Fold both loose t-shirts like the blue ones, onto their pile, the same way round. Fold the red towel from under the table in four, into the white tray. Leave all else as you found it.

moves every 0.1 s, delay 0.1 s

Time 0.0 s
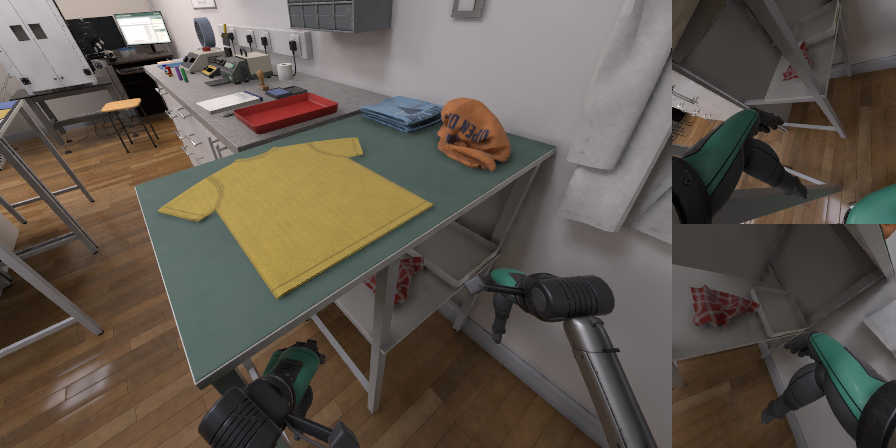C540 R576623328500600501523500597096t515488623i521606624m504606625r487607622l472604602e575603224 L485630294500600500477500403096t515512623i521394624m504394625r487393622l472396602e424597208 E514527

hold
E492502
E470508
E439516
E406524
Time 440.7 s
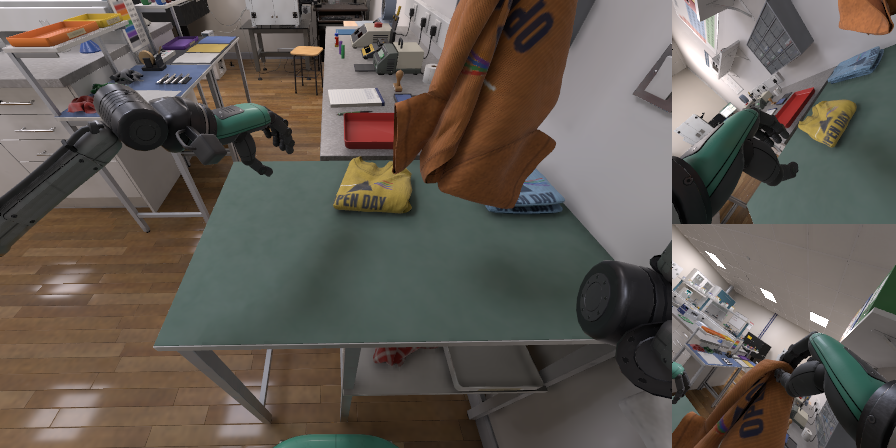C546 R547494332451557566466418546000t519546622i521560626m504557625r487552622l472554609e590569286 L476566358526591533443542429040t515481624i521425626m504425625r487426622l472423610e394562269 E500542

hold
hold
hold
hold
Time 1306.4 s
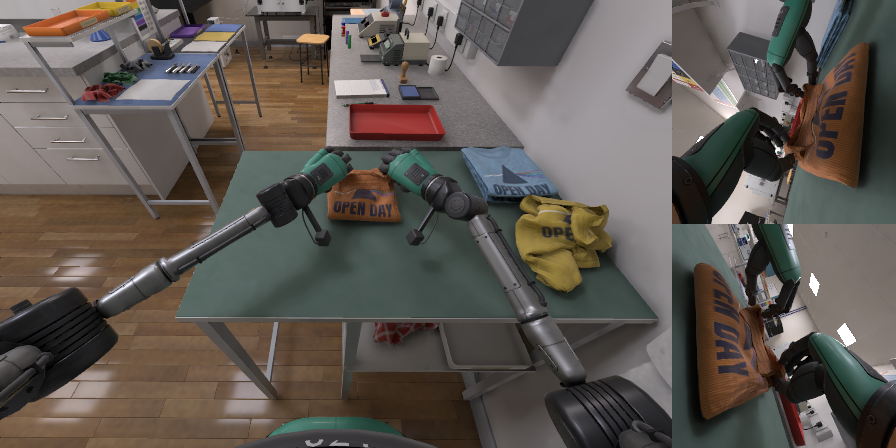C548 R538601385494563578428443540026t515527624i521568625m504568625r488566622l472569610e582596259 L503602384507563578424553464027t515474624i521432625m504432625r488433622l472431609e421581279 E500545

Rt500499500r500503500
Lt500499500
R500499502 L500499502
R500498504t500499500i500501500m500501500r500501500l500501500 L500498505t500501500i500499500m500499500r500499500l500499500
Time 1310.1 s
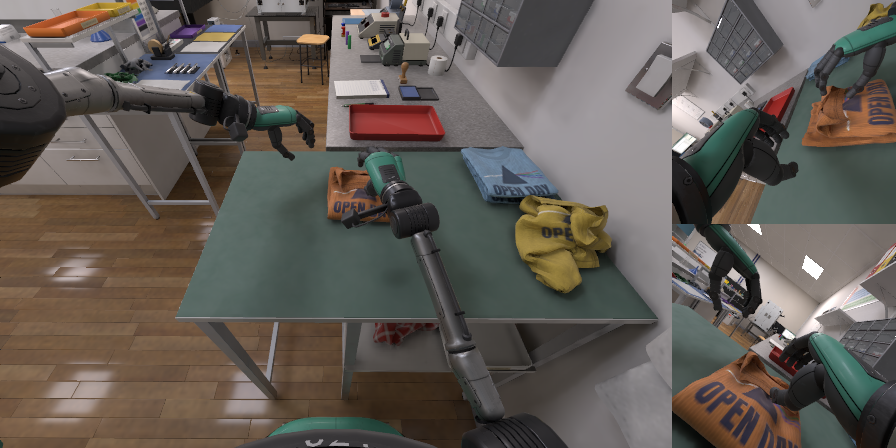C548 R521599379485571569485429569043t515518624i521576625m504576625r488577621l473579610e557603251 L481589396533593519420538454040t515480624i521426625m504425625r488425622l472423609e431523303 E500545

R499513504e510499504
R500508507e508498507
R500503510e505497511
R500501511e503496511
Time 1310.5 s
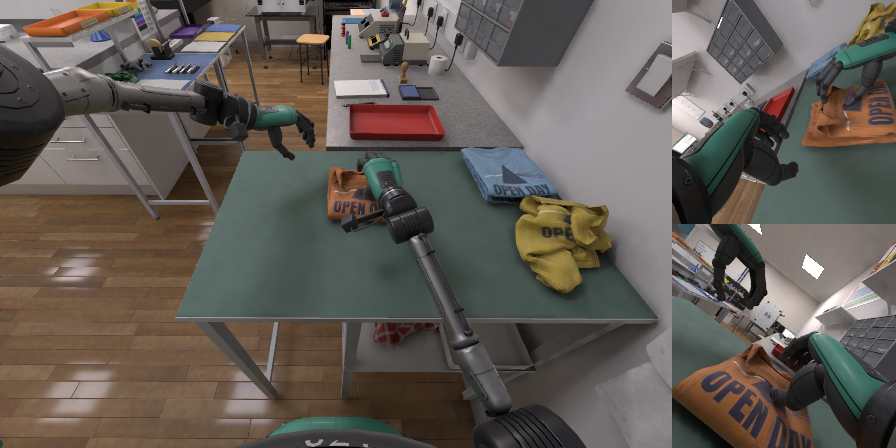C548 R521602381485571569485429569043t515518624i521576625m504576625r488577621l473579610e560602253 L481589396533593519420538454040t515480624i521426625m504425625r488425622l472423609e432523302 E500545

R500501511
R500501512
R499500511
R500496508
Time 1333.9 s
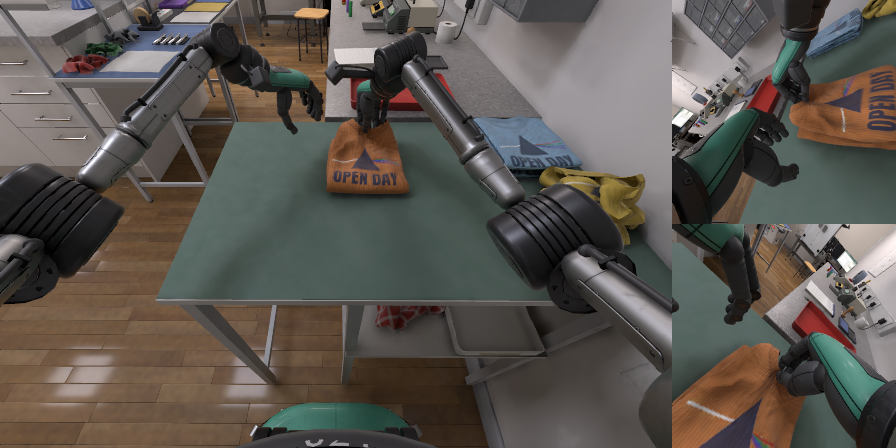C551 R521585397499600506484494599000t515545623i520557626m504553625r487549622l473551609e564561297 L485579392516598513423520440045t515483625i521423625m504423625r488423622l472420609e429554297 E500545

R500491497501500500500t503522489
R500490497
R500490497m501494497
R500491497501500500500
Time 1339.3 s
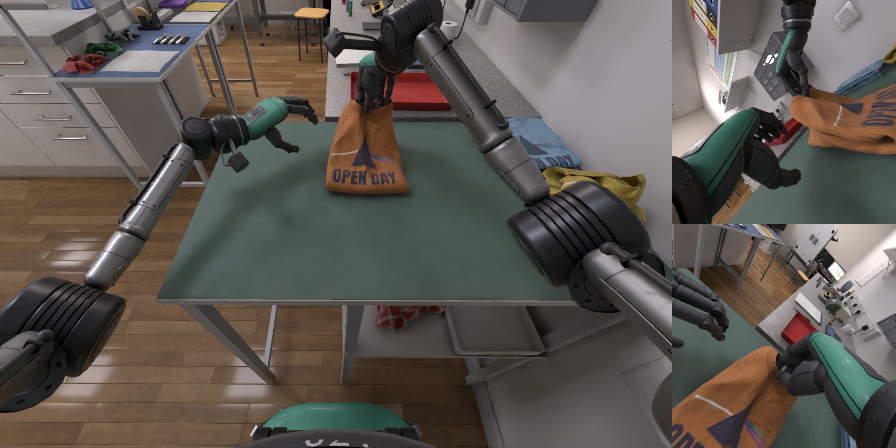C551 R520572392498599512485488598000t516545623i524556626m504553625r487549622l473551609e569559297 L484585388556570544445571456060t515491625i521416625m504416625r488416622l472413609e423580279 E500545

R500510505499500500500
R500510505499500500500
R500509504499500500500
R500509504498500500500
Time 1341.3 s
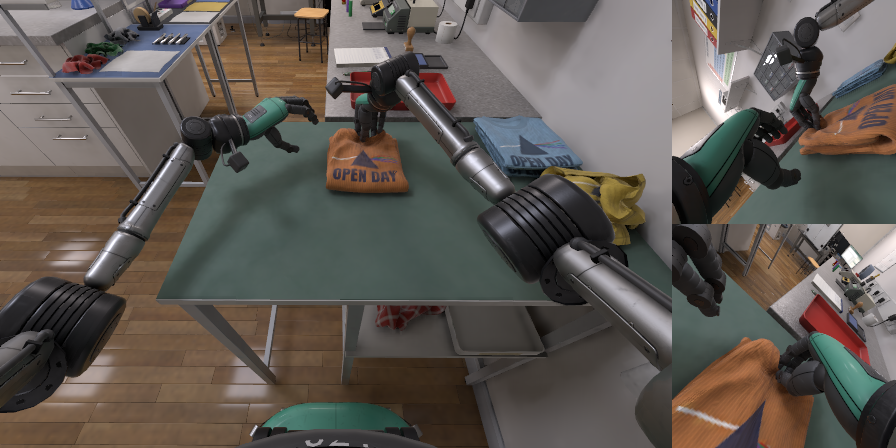C551 R520595401499600503484496599000t516545623i524556626m504553625r487549622l473551609e560558298 L484585388556570544445571456060t515491625i521416625m504416625r488416622l472413609e423580279 E500545

hold
hold
hold
L505502505t500496500i500503500m500503500r500503500l500503500
L511504509t500494500i500505500m500505500r500505500l500505500
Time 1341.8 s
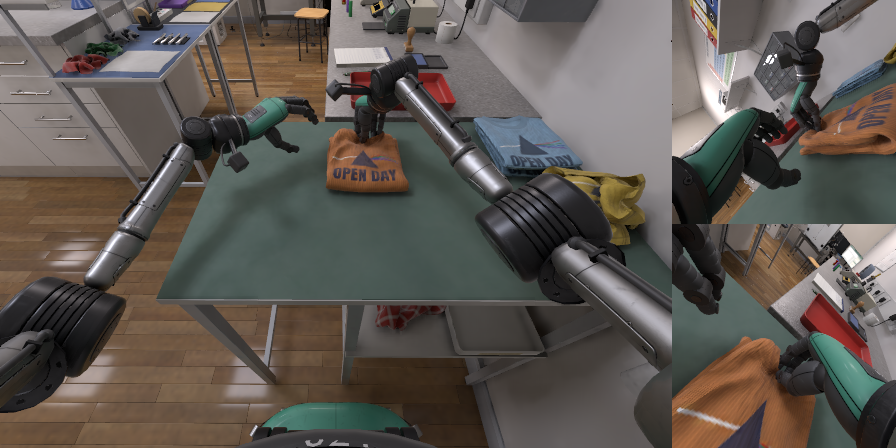C551 R520596401499600503484496599000t516545623i524556626m504553625r487549622l473551609e560558298 L484585388556570544445571456060t515491625i521416625m504416625r488416622l472413609e423580279 E500545

L513505511t500494500i500505500m500505500l500505500
L513505511t500498500i500501500m500501500r500504500l500504500
L513505510t501491499i500504500m500502500l500502500
L512505510t500499500i500501500m500501500
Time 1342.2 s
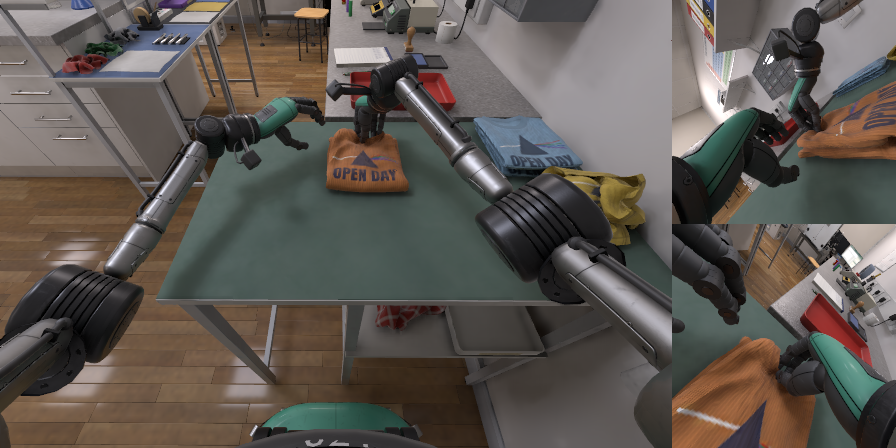C551 R520596401499600503485496599000t516545623i524556626m504553625r487549622l473551609e560558298 L489587393556571543445571456049t515485625i521421625m504421625r488421622l472419609e429578283 E500545

L512505511t500493499i500505499m500503499
L512505510t500503500i499500500m500501500
L510506508i500499500
L507506507
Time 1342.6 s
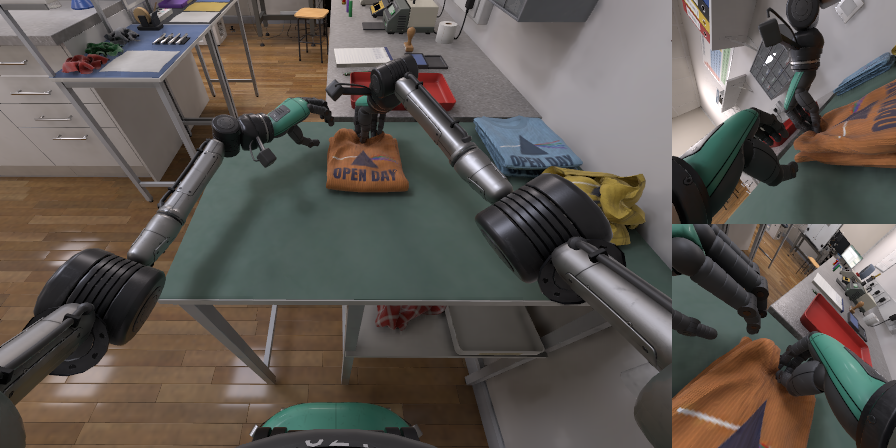C551 R520596401499600503485496599000t516545623i524556626m504553625r487549622l473551609e560558298 L495590397556570543445571456041t515480624i521424625m504423625r488422622l472420609e436576287 E500545

L506506506
L507505505
L508503504
L509501502
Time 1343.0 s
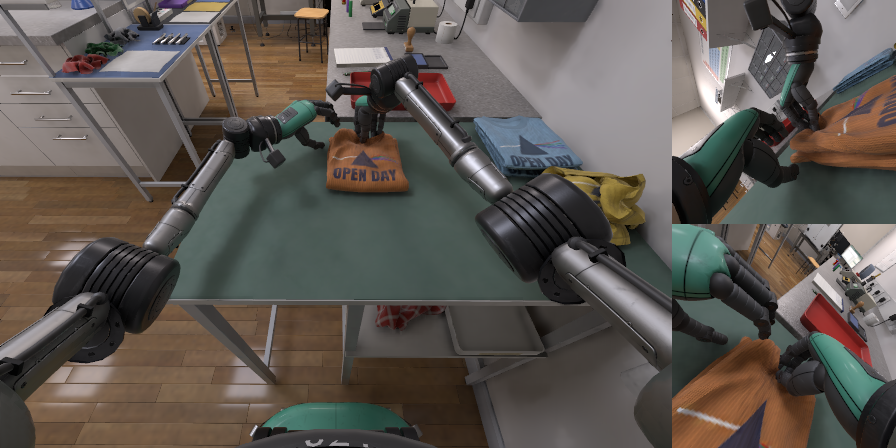C551 R520596401499600503485496599000t516545623i524556626m504553625r487549622l473551609e560558298 L498593400556570544445571456046t515484624i521422625m504423625r488422622l472420609e440574289 E500545

L508500501
L509500501
L509500501
L509499501
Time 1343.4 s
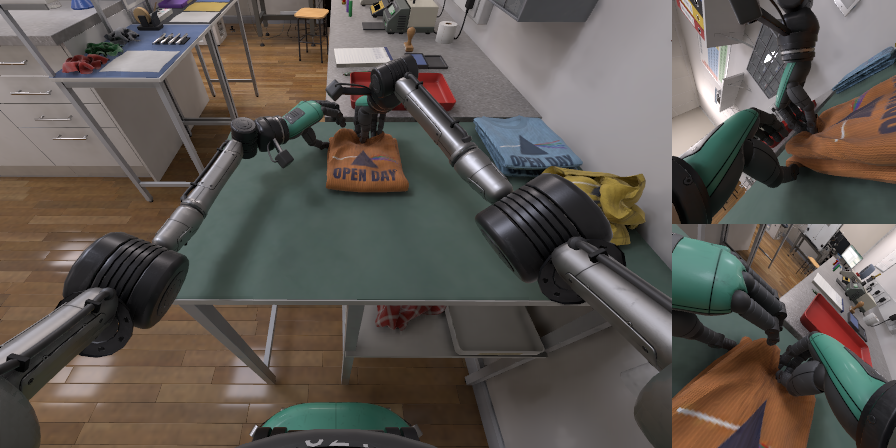C551 R520596401499600503484496599000t516545623i524556626m504553625r487549622l473551609e560558298 L501593401556570544445571456046t515484624i521422625m504423625r488422622l472420609e443573290 E500545

L509499501
L508500501
L505500501
hold
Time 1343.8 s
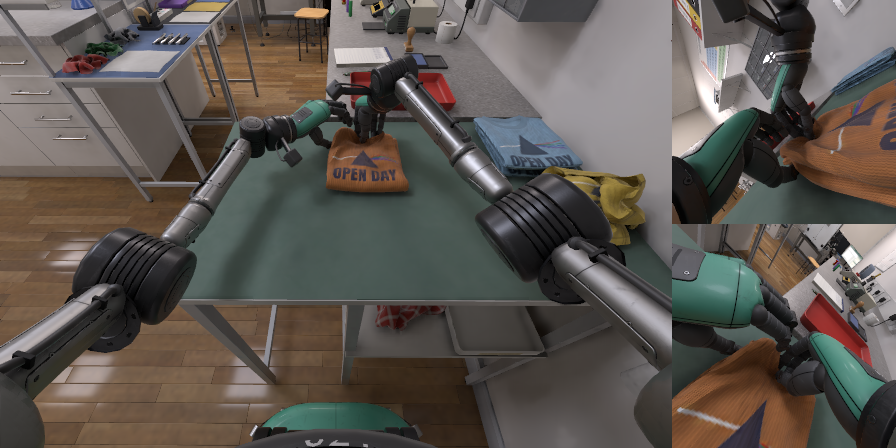C551 R520596401499600503484496599000t516545623i524556626m504553625r487549622l473551609e560558298 L505593401556571544445571456046t515484624i521422625m504423625r488422622l472420609e446572291 E500545

hold
hold
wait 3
R500500502
R500500504t502517492i496486494m500496498r500502500l499502500
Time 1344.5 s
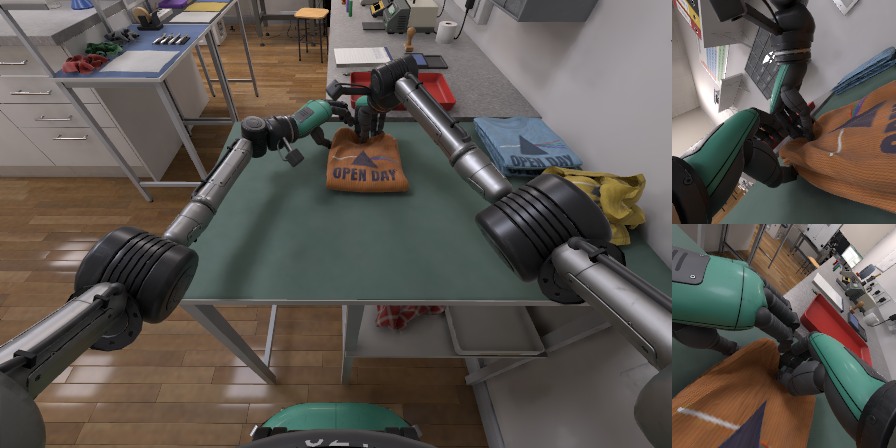C551 R520596401499600503485496599000t516545623i524556626m504553625r487549622l473551609e560558298 L506593402556571544445571456046t515484624i521422625m504423625r488422622l472420609e446571291 E500545

R500500505t500502498i497496498m500503500r500508500l499508501
R500499505t499495501i498499499l500505500
R500496505t500486502i498506499m500509501r500512500l500510500
R501493505t500490502i499503500m500504501r500504500l500505500
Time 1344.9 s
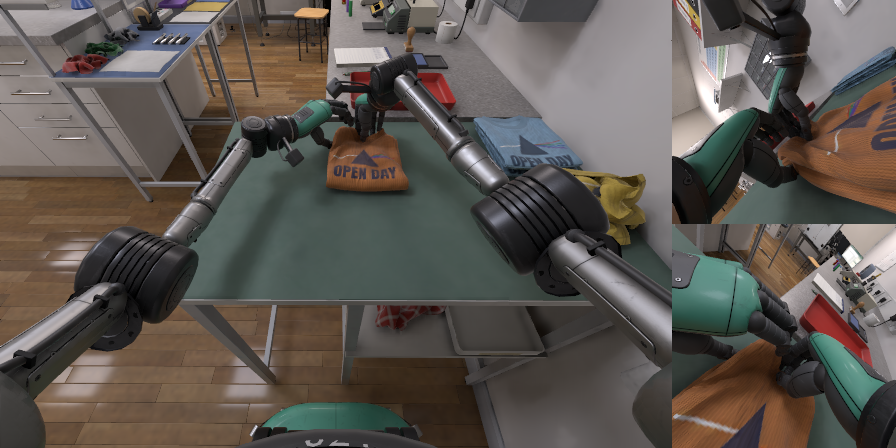C551 R520596403499600503485497599000t515541623i522556625m504556625r487556621l472556609e558556299 L506593402556571544445571456046t515484624i521422625m504423625r488422622l472420609e446571291 E500545

R503490503500496500500t500488501i499508500m500507500r500507500l500507500
R505486500500493500500t500489500i500510500m500510500r500509500l500508500
R507485499500492500500t500487500i500513500m500513500r500512500l501511500
R507485499500492500500m500510500r500510500l501510500
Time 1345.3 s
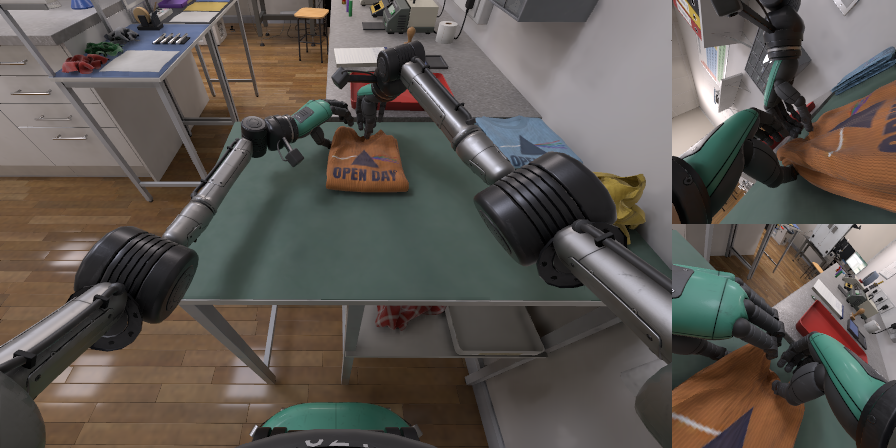C551 R522591404499600503478496597025t515526624i521567625m504567625r487567621l472567609e558553300 L506593402556571544445571456046t515484624i521422625m504423625r488422622l472420609e446571291 E500545

R507485499500492500500r500506500l500508500
R507485499500491500500
R510485497500491500500
R513485494500491500500
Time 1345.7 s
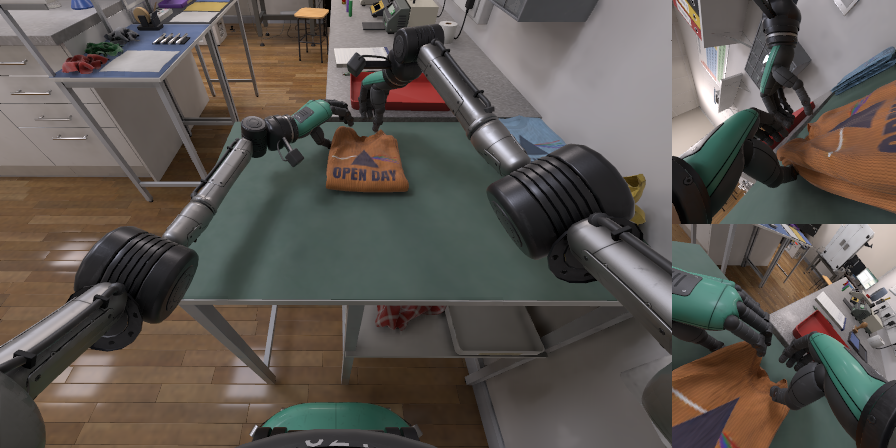C551 R526584403499600503464496593040t515519624i521574625m504574625r487575622l472576610e562550301 L506593402556571544445571456046t515484624i521422625m504423625r488422622l472420609e446571291 E500545

R513485493499491500500
R512487493499492500500
R507491495500495500500
hold
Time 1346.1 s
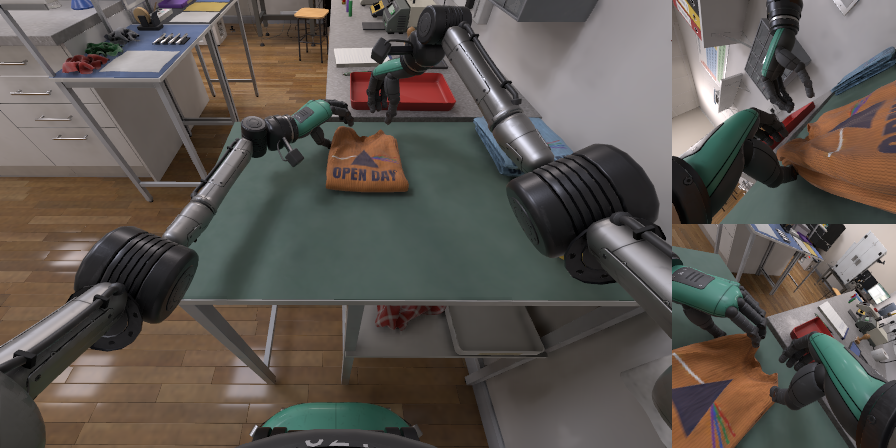C551 R530579401498600503454497589040t515519624i521574625m504574625r487575622l472576610e566550301 L506593402556571544445571456046t515484624i521422625m504423625r488422622l472420609e446571291 E500545

hold
hold
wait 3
L503499499
L506499499
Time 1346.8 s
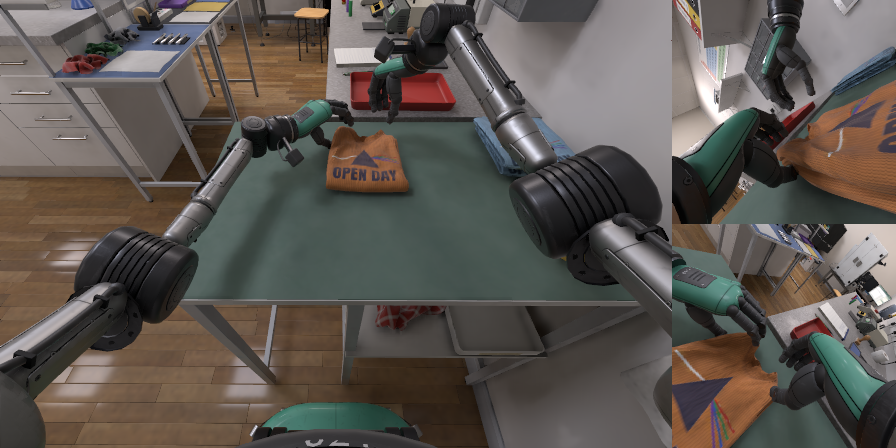C551 R531578401498600503453497588040t515519624i521574625m504574625r487575622l472576610e566551300 L506593402556571544445571456046t515484624i521422625m504423625r488422622l472420609e446571291 E500545

L508499500
L508498500
hold
hold
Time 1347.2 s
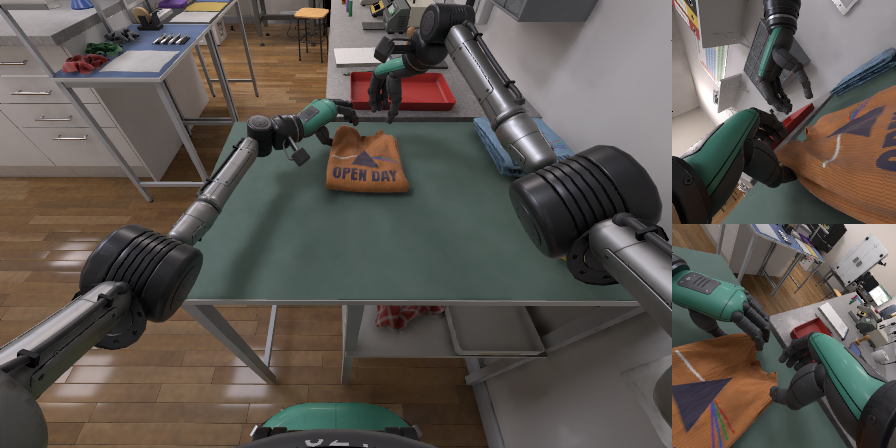C551 R531578401498600503453497588040t515519624i521574625m504574625r487575622l472576610e566551300 L509592402556571544445571456046t515484624i521422625m504423625r488422622l472420609e447571291 E500545

hold
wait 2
L500500499t500497500i500503500m500503500r500503500l500503500
L499501499t500496500i500501500m500501500r500506500l500505500
L498501498t500498500i500501500m500502500r500502500l500502500
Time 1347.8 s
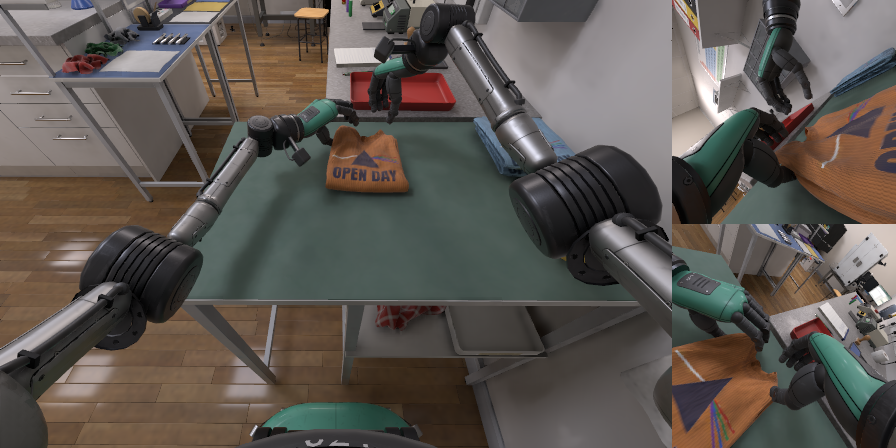C551 R531578401498600503453497588040t515519624i521574625m504574625r487575622l472576610e566551300 L509593401556571544445571456044t515483624i521424625m504424625r488424622l472422609e447571291 E500545

L498501498t500496500i500504500m500505500r500506500l500505500
L498501498t500496500l500505500
Li500506500m500505500r500506500
L499501498t500496500m500505500r500504500l500505500
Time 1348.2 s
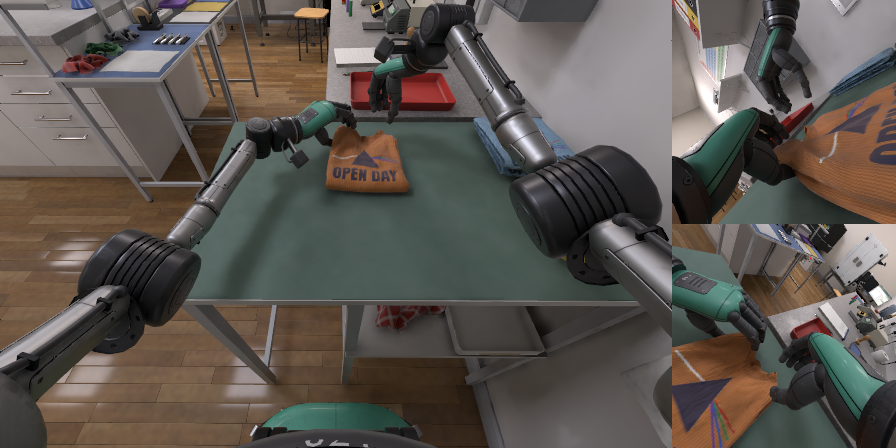C551 R531578401498600503453497588040t515519624i521574625m504574625r487575622l472576610e566551300 L508593401556571544445571456034t515478624i521428625m504429625r488431622l472428609e447572291 E500545

L498502498t500494500i500504500m500505500r500506500l500505500
Lt500496500i500504500m500505500l500505500
L498500499t500494500i500506500m500505500r500506500l500505500
Li500504500m500505500l500504500
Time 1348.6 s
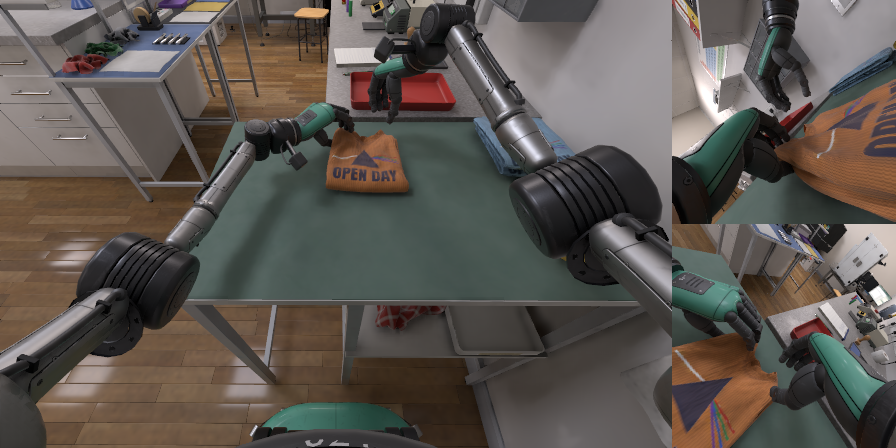C551 R531578401498600503453497588040t515519624i521574625m504574625r487575622l472576610e566551300 L507594400556571544445571456025t515474624i521433625m504435625r488436622l472434609e446573290 E500545

L499500499t500496500i500504500m500504500
Lt500496500i500504500m500505500r500503500l500504500
Lt500496500i500504500m500504500
L500499499t500495500i500504500
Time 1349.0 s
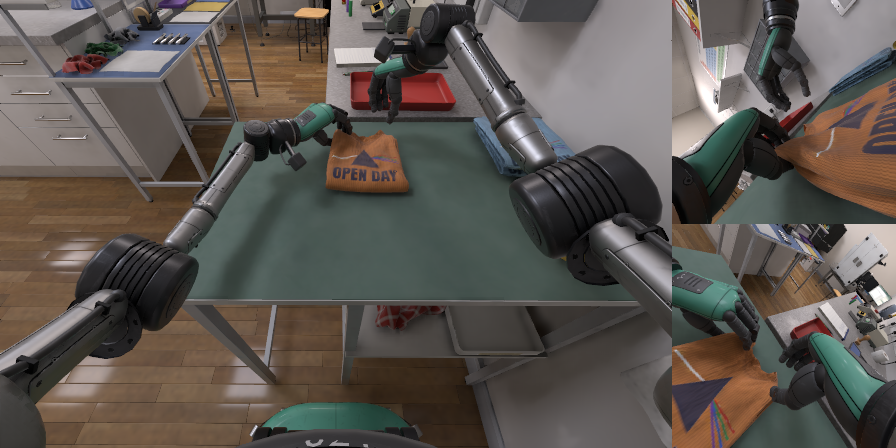C551 R531578401498600503453497588040t515519624i521574625m504574625r487575622l472576610e566551300 L507594400556571544445571456014t515469624i521438625m504440626r488441622l472438609e446573290 E500545

Lt500498500i500501500r500503499l500503500
Lt500493498i500503499m500503499r500505500l500505500
Lt501488496i500506498m500505498r500505500l500505500
Lt501486495i499507498m500505498
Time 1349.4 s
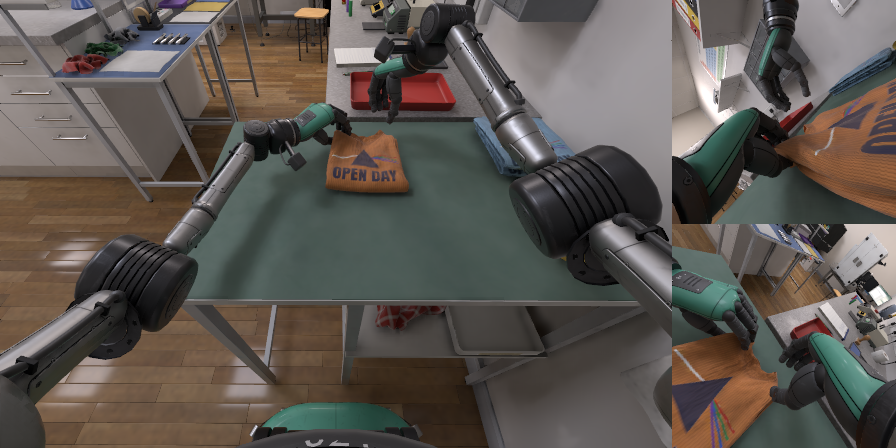C551 R531578401498600503453497588040t515519624i521574625m504574625r487575622l472576610e566551300 L507594400556571544445571456007t515464624i521441625m504443625r488445622l472443609e445574290 E500545

L500499500
hold
Li500506498
hold
Ll500501500
Lr500501500
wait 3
Lr500501499
L500499500
L500496499
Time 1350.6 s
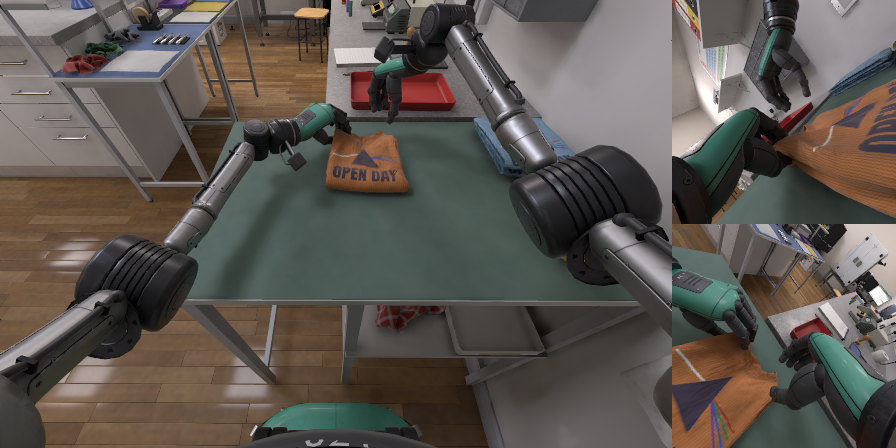C551 R531578401498600503453497588040t515519624i521574625m504574625r487575622l472576610e566551300 L507594400556571544445571456004t515462623i521442625m504444625r487447622l472446609e445574290 E500545

L500493499
L499491498
L499490498
L499491499
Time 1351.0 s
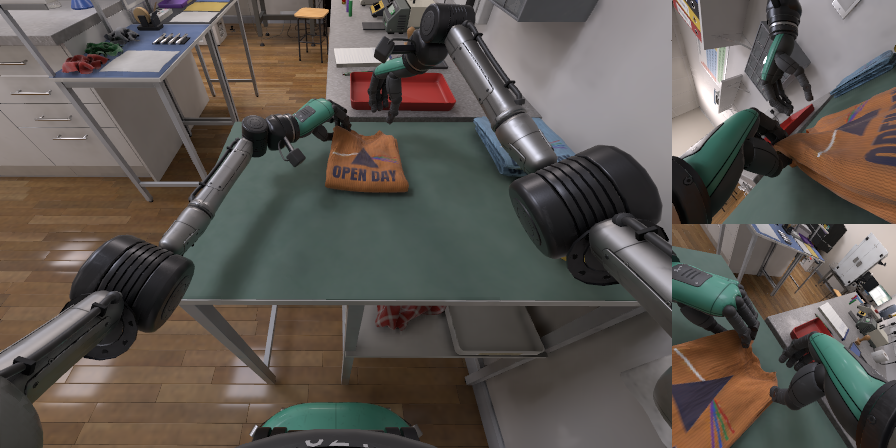C551 R531578401498600503453497588040t515519624i521574625m504574625r487575622l472576610e566551300 L507591399556571544445571456004t515462623i521442625m504444625r487447622l472446609e444574289 E500545

L499491499
L499490499e492497501
L499491498
L500493499
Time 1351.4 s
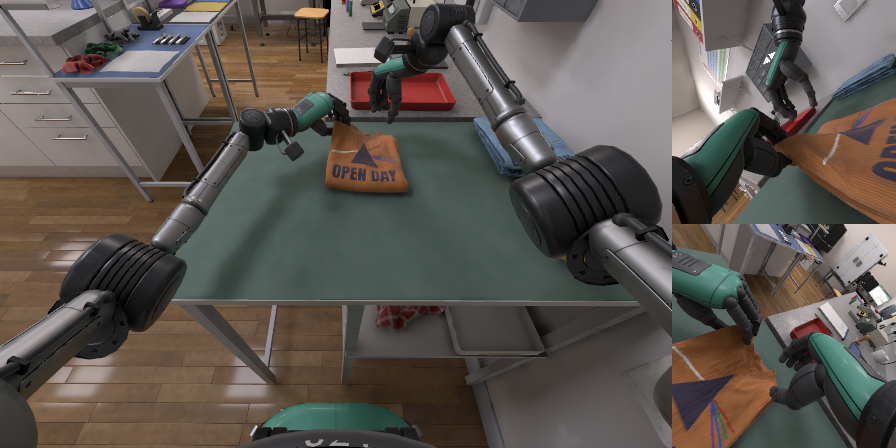C551 R531578401498600503453497588040t515519624i521574625m504574625r487575622l472576610e566551300 L506587399556571544445571456004t515462623i521442625m504444625r487447622l472446609e442573290 E500545

L500497499
hold
hold
hold
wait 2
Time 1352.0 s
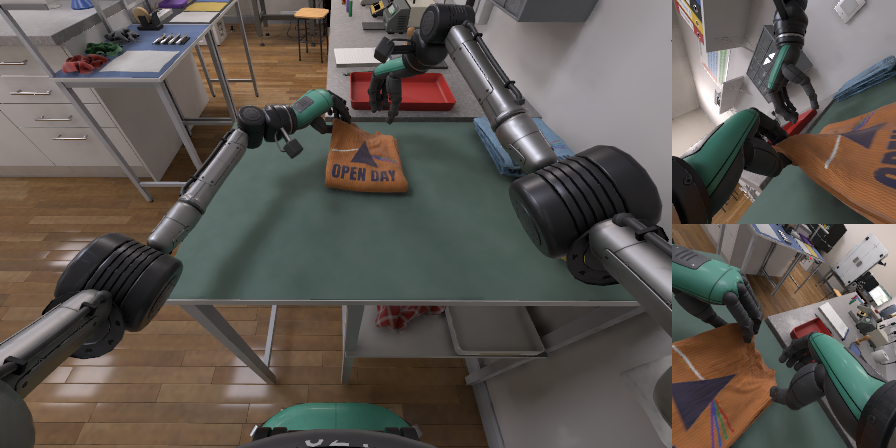C551 R531578401498600503453497588040t515519624i521574625m504574625r487575622l472576610e566551300 L506586399556570544445571456004t515462623i521442625m504444625r487447622l472446609e441573290 E500545

hold
R496501500500503500500t500501500r500499500l500499500 L501497500
R493502500499507500500i500499500m500499500 L501495499
R491502499499509500500 L500495498
R492501499499509499500 L500496498
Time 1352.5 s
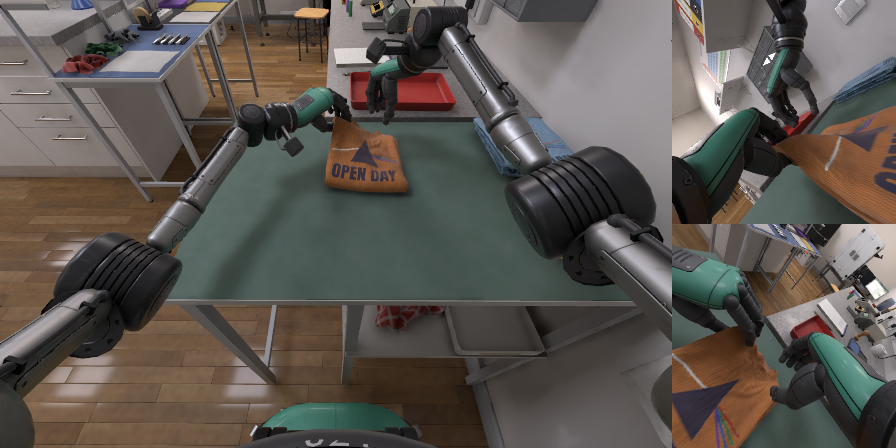C551 R529579401498600502459498591039t515520624i521574625m504574625r487574622l472576609e565551300 L506584399556570544445571456004t515462623i521442625m504444625r487447622l472446609e440573290 E500545

R492502499499509499500 L500495499
R492501500499508500500 L501494499
R492502500499508500500 L501495499
R493501499499508499500 L500496499
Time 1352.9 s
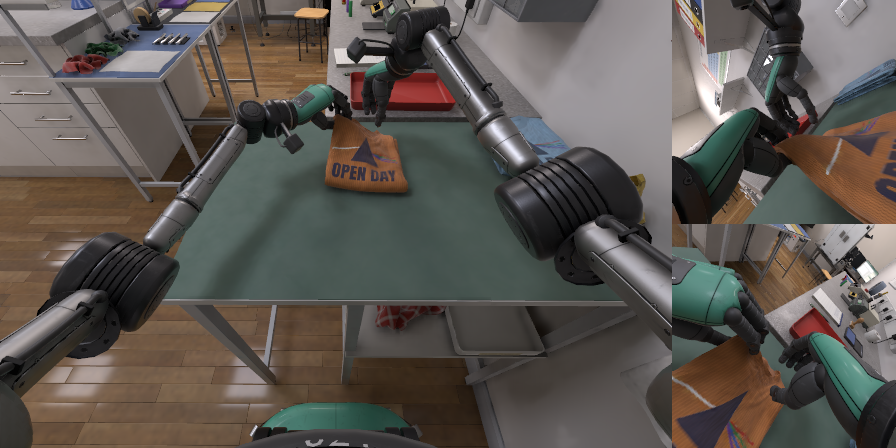C551 R525580401499600500472499596038t515520624i521573625m504573625r487574621l472576610e563551301 L507583398556570544445571456004t515462623i521442625m504444625r487447622l472446609e440573290 E500545

R495501499500505499500 L500497499
hold
hold
hold
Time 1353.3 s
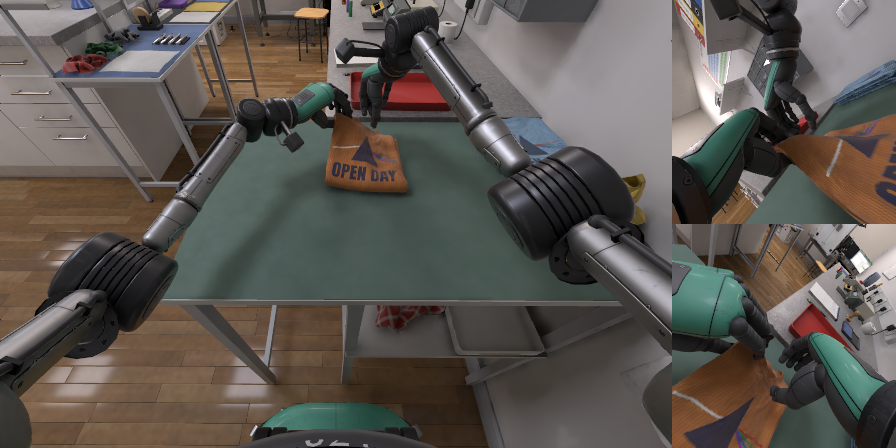C551 R523581400500600500478500597038t515520624i521573625m504573625r487574621l472576610e561551301 L507582398556570544445571456004t515462623i521442625m504444625r487447622l472446609e439573290 E500545

hold
hold
R496501503500494500500t500498500i500502500m500502500r500502500l500502500
R492503507500488500500t500497500i500503500m500503500r500503500l500503500 Lt502481493i499510497m500506498
R490503510500485500500 Lt503476490i499513495m500508497
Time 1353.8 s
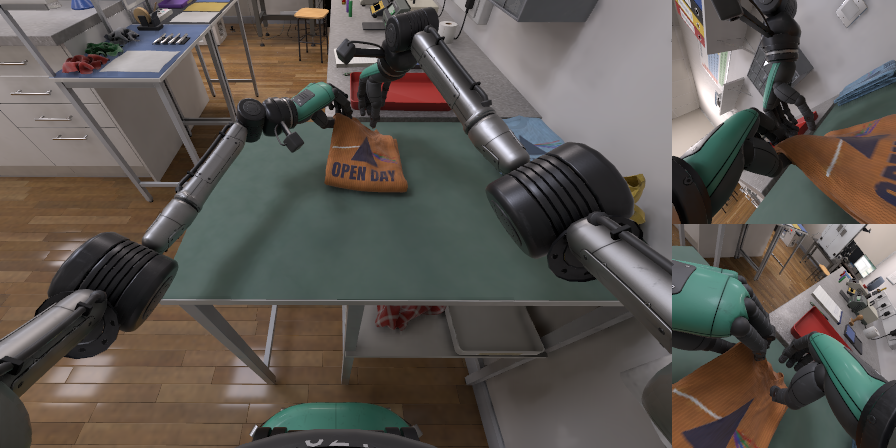C551 R522581402500600500471500596040t515519624i521574625m504574625r487575622l472577610e560550301 L507582398556570544445571456004t515462623i521442625m504444625r487447622l472446609e439573290 E500545

R491504509500486500500 Lt503475489i499514495r500501500
R494507504500491500500 L499501500t503475489m501508497r500502500l500501500
R498510501 L499502500i500515494
R500511500 L500503500t503474488m501509496r500503500
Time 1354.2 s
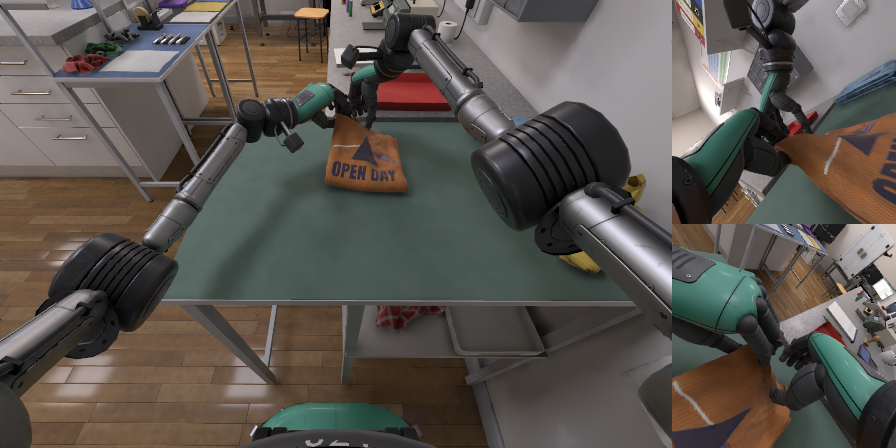C551 R519584404500600500456500590044t515517624i521576625m504576625r487577621l472578610e553541302 L507582398556570544445571456003t515462624i520443625m504445625r487447622l472447609e439573290 E500545

R501511500 L501503501l500501500
R501512500 L500504501
R500512500 L499503501
R500511500 L500503500
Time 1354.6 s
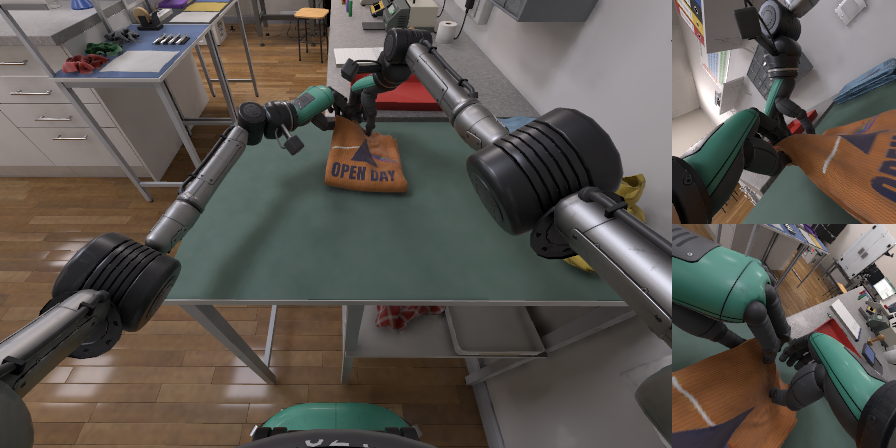C551 R519590404500600500456500590044t515517624i521576625m504576625r487577621l472578610e551542302 L507584398556570544445571456003t516462624i522443625m505445626r487448623l472448609e440573290 E500545

R500511499e502500500 L500503500
R500511499e502500500 L500504500
R502511500e498500500 L500503500
R499512500 L500503500
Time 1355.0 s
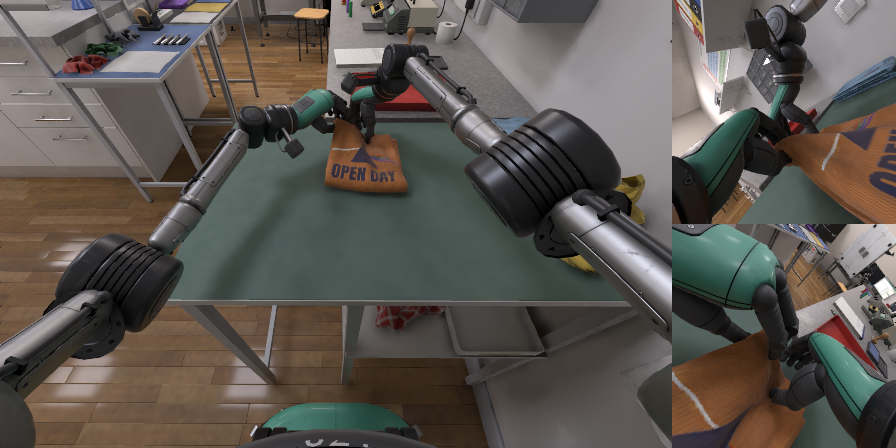C551 R519594404500600500456500590044t515517624i521576625m504576625r487577621l472578610e552543302 L507586399556571544445571456003t516462624i522443625m505445626r487448623l472448609e441573290 E500545

R499511500 L500502501
L500501501
R501505499
hold
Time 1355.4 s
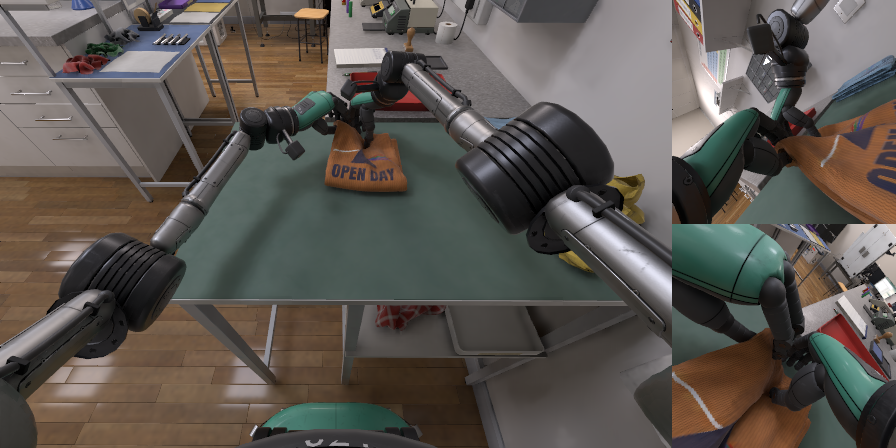C551 R519597405500600500456500590044t514517624i521576625m504576625r487577621l472578610e549541302 L507587399556570544445571456003t515462624i522443625m505445626r487448623l472448609e442573290 E500545

hold
R501505500500501500500t501502500i500498500m500498500r500498500l500499500
R502505499500502500500t501505500i500497500m500499500r500494500l500494500
R502505498500503500500t500502500i500498500m500498500r500498500l500499500
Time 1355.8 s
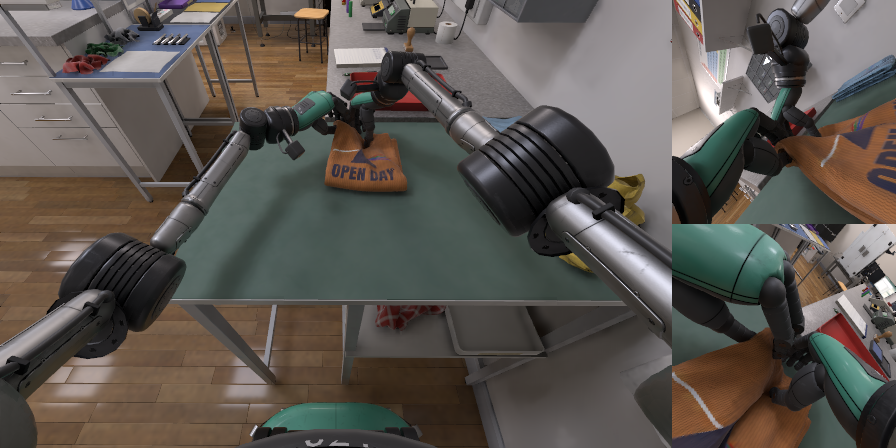C551 R519597404500600500457500590042t515518624i521575625m504575625r487576622l472578610e550542302 L507587399556570544445571456003t515462624i522443625m505445626r487448623l472448609e442573290 E500545

R502505498500503500500t501503500i500498500r500496500l500496500 L500500500
R502505499499503500500t501512498i500494499m500496499r500496500l500496500
R502505499499503500500t501503500i500495500m500496500
R501505499500502500500t500499501m500496501
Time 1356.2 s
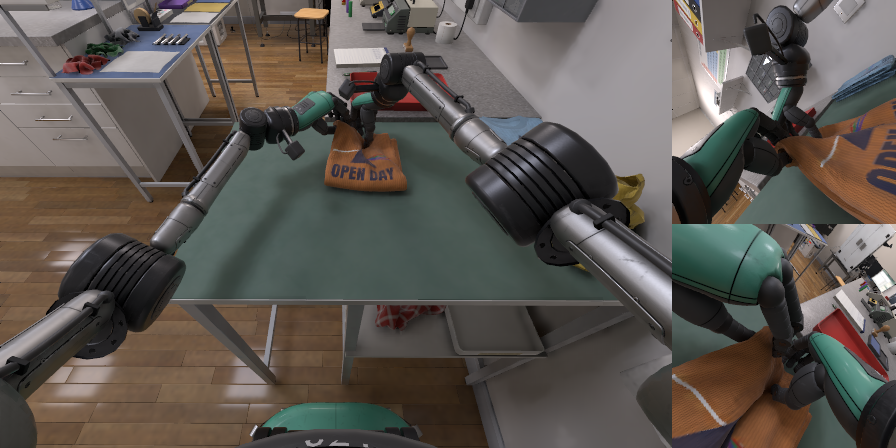C551 R520597404501600498461502592032t515523623i521569625m504572625r487569621l472572610e554546302 L507587399556570544445571456003t515462624i522443625m505445626r487448623l472448609e442573290 E500545

R502505499500502500500t500496501i500497501m500496501r500498500l500497500
R502505498500503500500t501499501i500499500m500498500r500498500
R502505498500503500500t502512498i500493498m500497499r500495500l500495500
R502505498499503500500t503523494i500487496m500494498r500495500l500496500
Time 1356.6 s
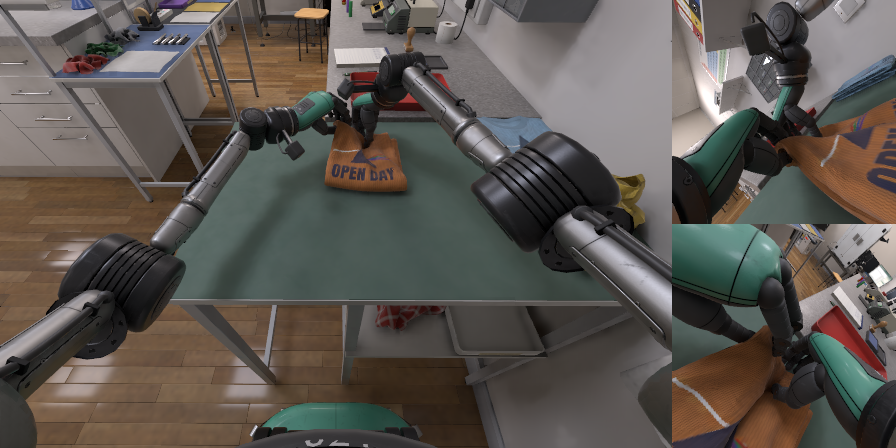C551 R520597403500600499465502593027t514525624i521566625m504568625r487566621l472568610e556548301 L507587399556571544445571456003t515462624i522443625m505445626r487448623l472448609e441573290 E500545

R502505498499503500500t504530490i500484495m501492497l500496500
R501504498500503500500m501493498r500497500l500497500
R501503499500502500500i499492498m500494499r500496500l500496500
R501502498500502500500t501513494i499491497m500495499r500496500l500496500
